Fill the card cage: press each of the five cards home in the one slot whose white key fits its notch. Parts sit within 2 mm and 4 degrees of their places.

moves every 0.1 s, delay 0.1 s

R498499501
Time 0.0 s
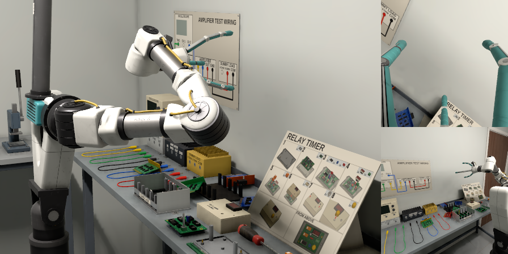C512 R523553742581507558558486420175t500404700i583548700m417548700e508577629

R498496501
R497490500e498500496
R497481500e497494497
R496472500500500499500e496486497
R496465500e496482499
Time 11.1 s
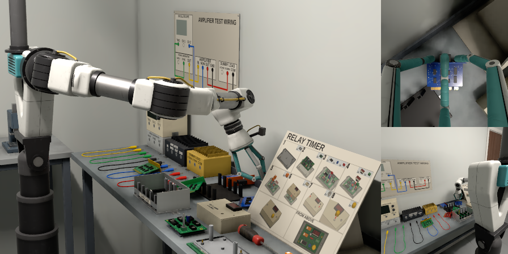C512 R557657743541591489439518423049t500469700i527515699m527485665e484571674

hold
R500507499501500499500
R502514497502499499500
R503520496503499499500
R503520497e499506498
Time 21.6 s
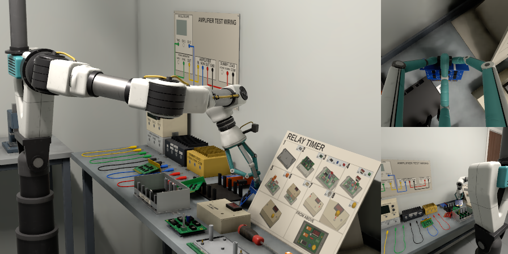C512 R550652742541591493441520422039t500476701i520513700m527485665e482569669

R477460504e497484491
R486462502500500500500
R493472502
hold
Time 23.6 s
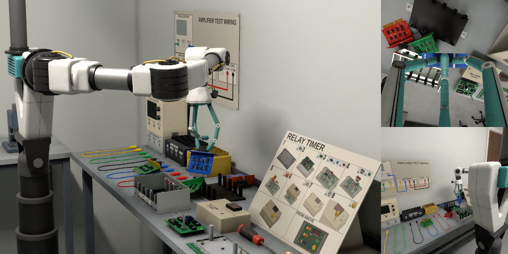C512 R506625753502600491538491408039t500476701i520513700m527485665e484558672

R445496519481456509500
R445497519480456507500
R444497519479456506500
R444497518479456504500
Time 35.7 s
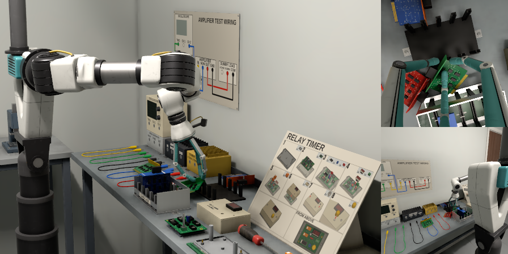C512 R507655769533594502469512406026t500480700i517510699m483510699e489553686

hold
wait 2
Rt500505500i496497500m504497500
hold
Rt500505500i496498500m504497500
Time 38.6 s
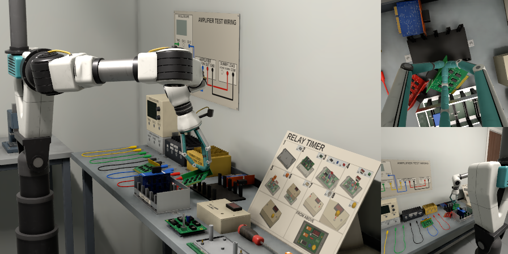C512 R513645767533594503471513405000t500494699i504504699m496504699e487549680

R523478480501492503500e487496470
R516484487501494502500e491498480
hold
hold
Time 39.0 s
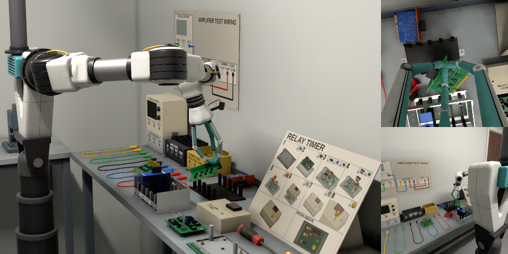C512 R521638761530595507479513403000t500494699i504504699m496504699e483548671

hold
R499498500
hold
R500499499500498500500
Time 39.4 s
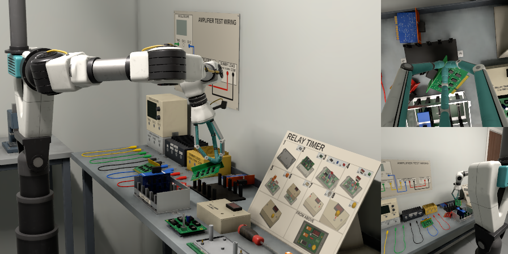C512 R522637760530595507480513403000t500494699i504504699m496504699e483548671

R509500493499490504500
R521501486499481508500
R533503478498471512500
R541504473498464515500
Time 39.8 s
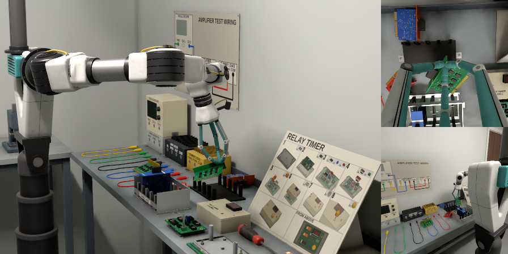C512 R525638758524597509491512401000t500494699i504504699m496504699e482548669

R546505470498460517500
R547507470498458517500
R545511473498459516500
R540517476498463514500
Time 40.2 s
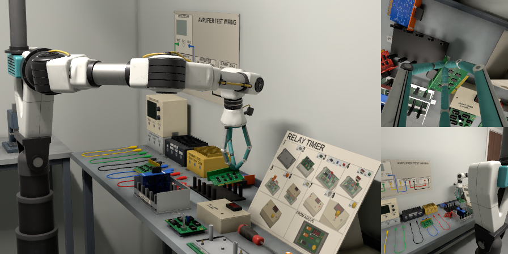C512 R538640749501599512529511405000t500494699i504504699m496504699e483553669

R529525482499471511500
R519531488499480507500
R509535493
R503536497
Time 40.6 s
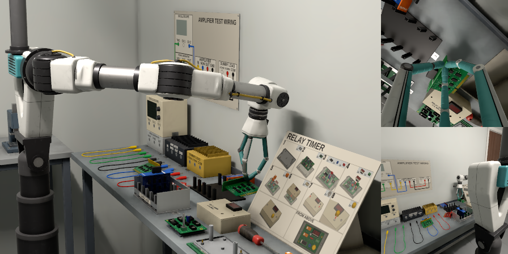C512 R546649743486599509555515418000t500494699i504504699m496504699e487559680

R501532498500498500500
R499527500
R499522500
R498517500
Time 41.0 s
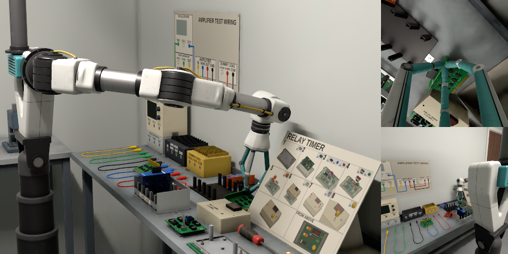C512 R547659742485598508557516419000t500494699i504504699m496504699e488564684

R498511500
hold
hold
hold
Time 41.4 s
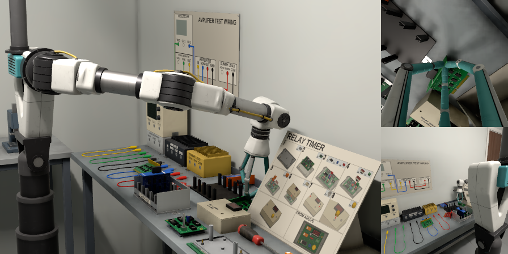C512 R547663742485599508557515419000t500494699i504504699m496504699e488567684

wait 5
Rt500511496i487492494m513492494
Rt500499500i500500501m500500501
Ri501500500m499500500
Rt500499500i501500500m499500500
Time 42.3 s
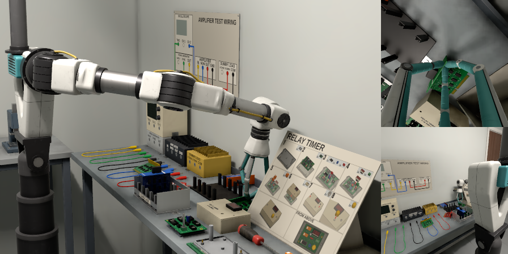C512 R547663742485599508557515419001t500492699i505505700m495505700e488567684

Rt500499499i501501499m499501499
Rt500498499i502501499m498501499
Rt500491500i508504500m492504500
Rt500487501i513506501m488506501
Rm490505501
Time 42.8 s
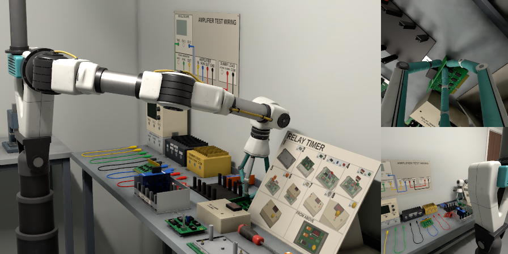C512 R547663742485599508557515419015t500484699i511508699m489508699e488567684

Rm494502500
hold
Rm499500500
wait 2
R499490499
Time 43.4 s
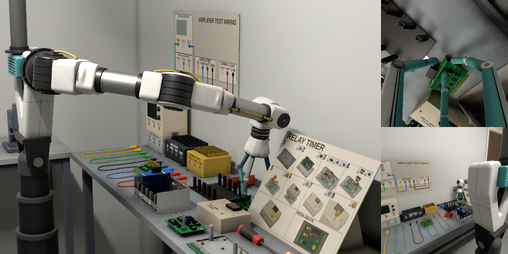C512 R547663742485599508557515419032t500477699i519511700m480511699e488567684

R500481498
R500474498e501488498
R499473499
R498480500
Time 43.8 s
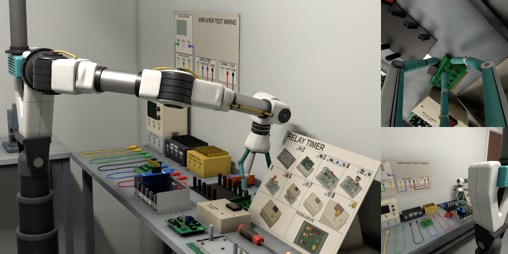C512 R548658742485599508557515419032t500477699i519511700m480511699e488565684

hold
R498494500
hold
hold
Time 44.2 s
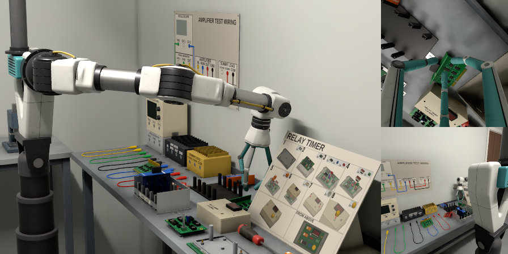C512 R548654741485599508557515419032t500477699i519511700m480511699e488562683

hold
R496498501498492498500
R493498501496484497500
R488498501493474495500
R485499500491467493500
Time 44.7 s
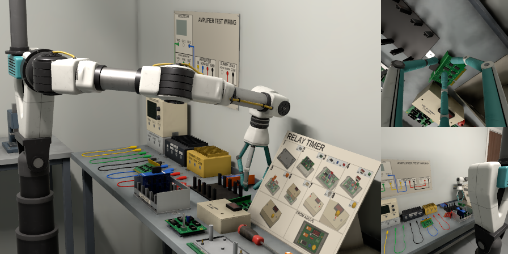C512 R547654741486599505564513424032t500477699i519511700m480511699e488561683

R483499500490463492500
R483499499490461492500
R482499499490460492500
R482498499490460492500
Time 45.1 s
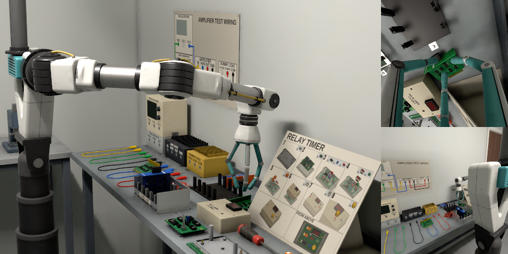C512 R543654740495599491589500454032t500477699i519511700m480511700e488558683

R482499499490461492500e499488496
R483498499490463493500
R485499499492469494500
R488499499494476496500
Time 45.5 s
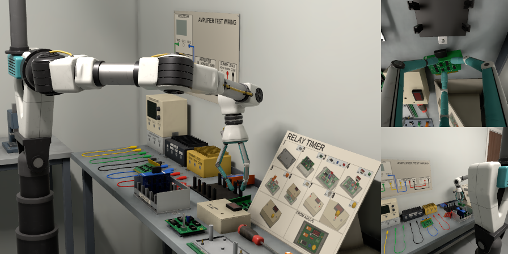C512 R539654739510598481599489494032t500477699i519511700m480511700e488554681

R492499499496485498500
hold
hold
hold
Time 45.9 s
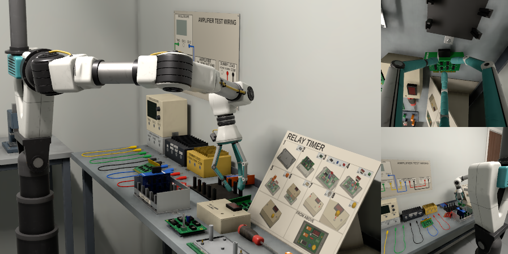C512 R537654738515597479598487511032t500477699i519511700m480511700e487553680

hold
Rt500492500i508504500m510494500
Rm523487491
Rt500494500m523487491
Rm522487489
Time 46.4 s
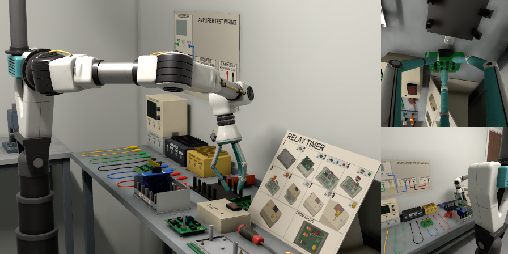C512 R537654738515597479598487512032t500471699i525515700m492505697e487553680

Rm519489488
Rm514492489
Rm508495491
Rm505497492
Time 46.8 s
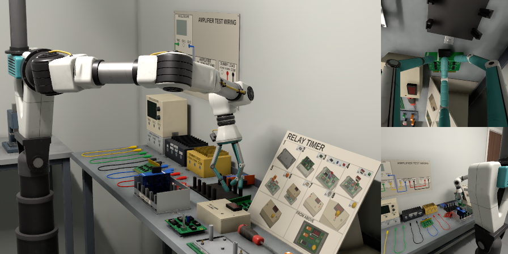C512 R537654739515597479598487512043t500469699i527516700m519489681e487553680

Rm504498492
Rm504498492
Rm503498492
hold
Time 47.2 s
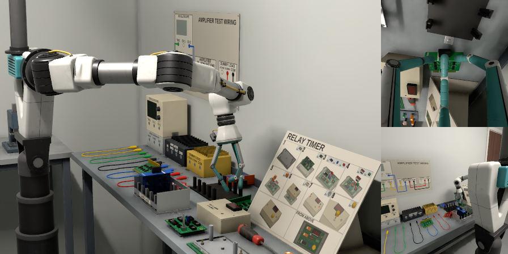C512 R537654739515597479598487512047t500469699i527516700m525486671e487553680

hold
hold
R499507500
R499515500
R500521499500501500500
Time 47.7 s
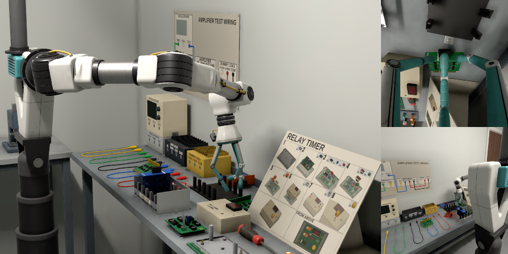C512 R537655739515597479598487512049t500469699i527516700m527484665e487553680

R500521499
R500519498
R500516498
R499511498
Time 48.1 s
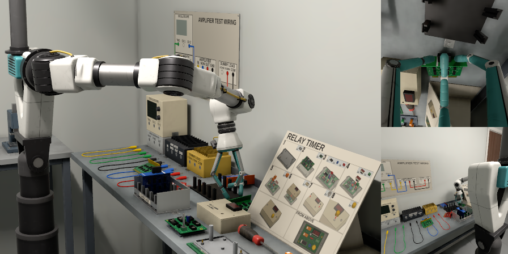C512 R537661738515597479599487511049t500469699i527516700m527484665e488556681

R499506499
hold
hold
hold
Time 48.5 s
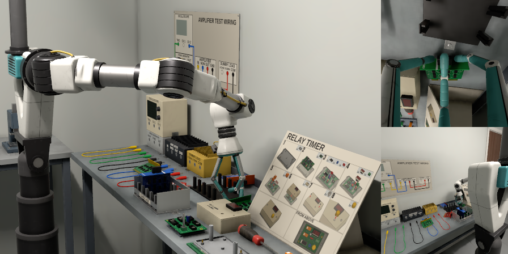C512 R538664738515597479599487511049t500469699i527516700m527484665e488557681

Rt500502500i497498500
hold
Rt500502500i497498500
Rt500502500i497498500
Rt500502500i497498500
Rt500502501i497498500
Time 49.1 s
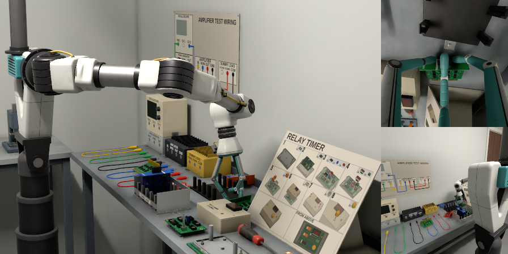C512 R538664738515597479599487511043t500472699i523513700m527484665e488557681

Rt500502500i496498499
Rt500503500i496498500
Rt500504500
Ri496498500
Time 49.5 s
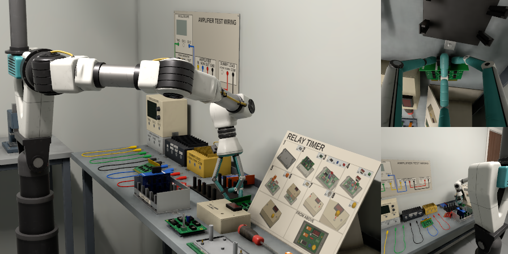C512 R538664738515597479599487511040t500474700i520512700m527484665e488557681

Rt500504499i495497498
Rt500506499i496495499
Ri497494499
hold
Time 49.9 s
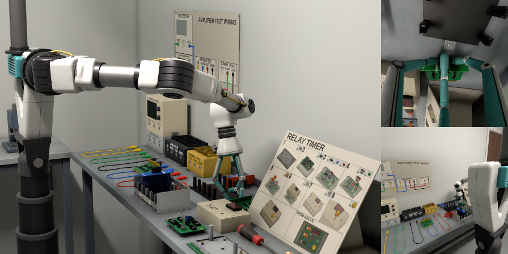C512 R538664738515597479599487511039t500476700i519513700m527484665e488557681

R499497501499500499500t500504499i498495499
R500488499497500497500t500503499i498497499
R502477496493500495500
R505467492490500493500i497497499
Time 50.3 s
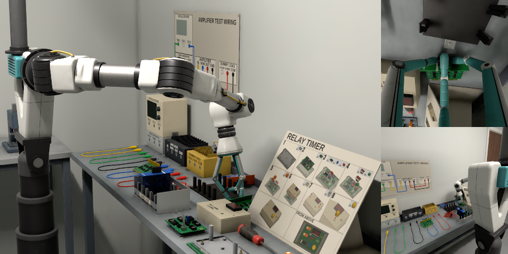C512 R538663737516596478598486511039t500477700i520513701m527484665e488557682

R508462487488500492500
R513461481486500490500t500502500i496496499
R517461476486500490500e499479503
R517459474488500492500e497478498
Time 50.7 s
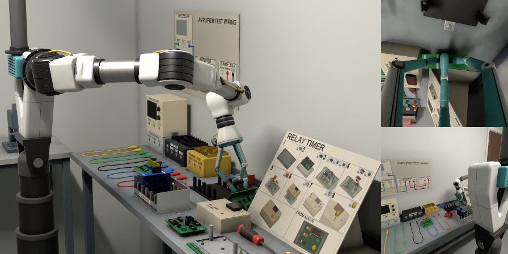C512 R542652732525591466597479513039t500476700i519513701m527484665e488551683

R515456477494500496500
R511458482503500502500
R508463487511500508500
R504474492512500508500
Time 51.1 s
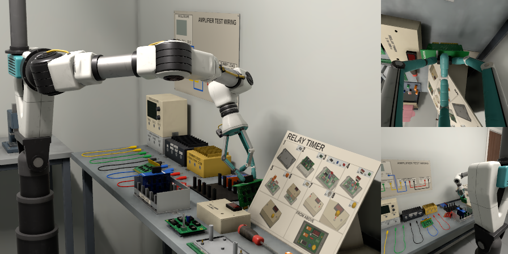C512 R547640725528588462596476515039t500476701i519513701m527484665e486545680

hold
hold
hold
hold
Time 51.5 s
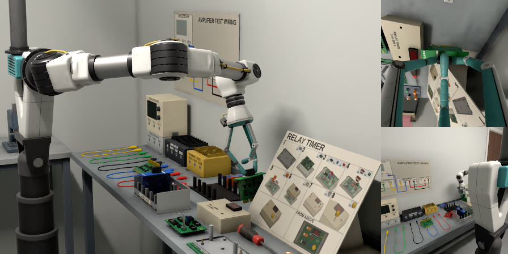C512 R547635724522593470597481513039t500476701i519513701m527484665e484544674

hold
R488489504500501500500
R476480509500502500500
R456476517500503501500
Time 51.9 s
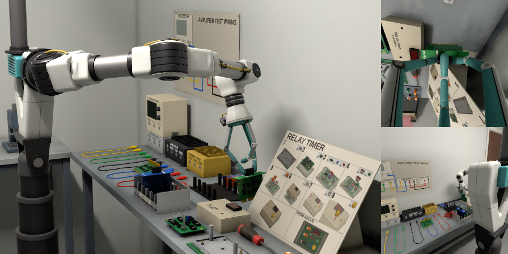C512 R546634724522593470597481512039t500476701i519513701m527484665e484544674

R439477523499504501500
R426482527499504501500
R421485529499505501500e500490505
R418488529499505501500e502491510
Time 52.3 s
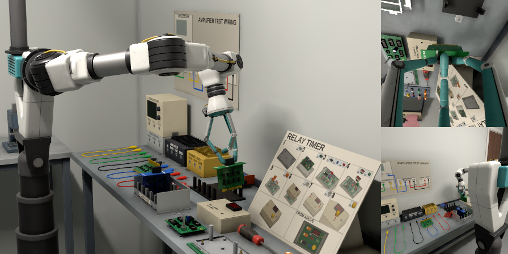C512 R529628731520593469598482509039t500476701i519513701m527484665e483541673

R417489530499505501500e504490515
R416490530499505502500e506491519
R417490530499505502500e507490525
R420490528500506502500
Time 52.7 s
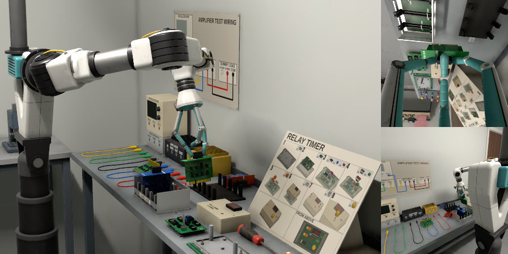C512 R503625741518593467598482504039t500476701i519513701m527484665e484537677

R425491526500505502500
R437492521500505501500
R450493517
R468495511499502501500
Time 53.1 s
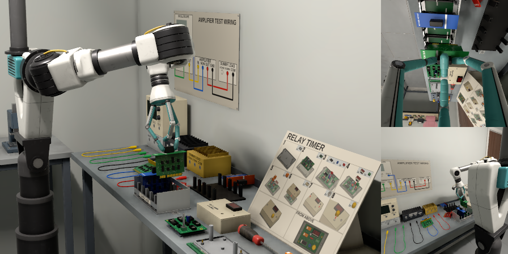C512 R481622748516593467599483499039t500476701i519513701m527484665e486534687

hold
hold
hold
R498499500
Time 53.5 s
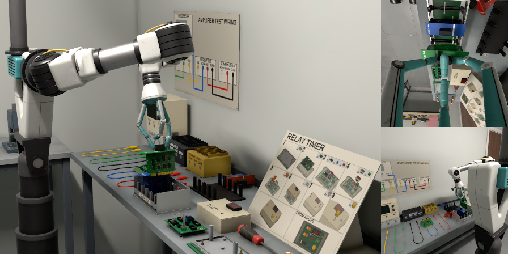C512 R476622750514593466599484498039t500476701i519513701m527484665e487534692

hold
hold
hold
R499499501
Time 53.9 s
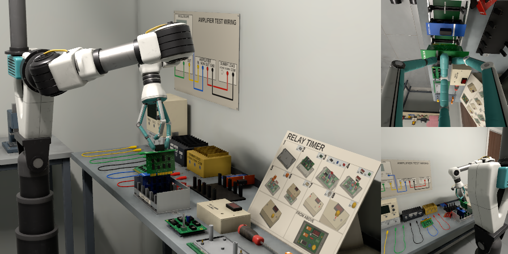C512 R475622750514593466599484498039t500476701i519513701m527484665e487534692

hold
hold
R498501502
R497503503
R497505504
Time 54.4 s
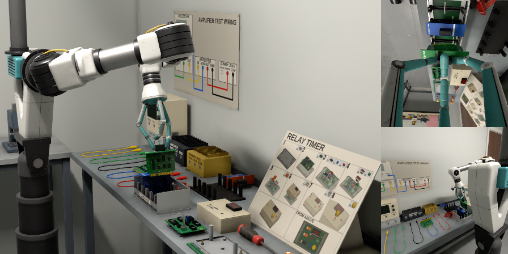C512 R476622750514593466599484498039t500476701i519513701m527484665e487534692

R497505504501500499500
hold
hold
R498500501
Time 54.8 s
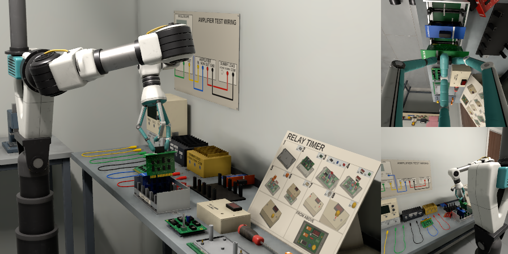C512 R475624751515593466599484498039t500476701i519513701m527484665e488535694

hold
hold
hold
R498503499
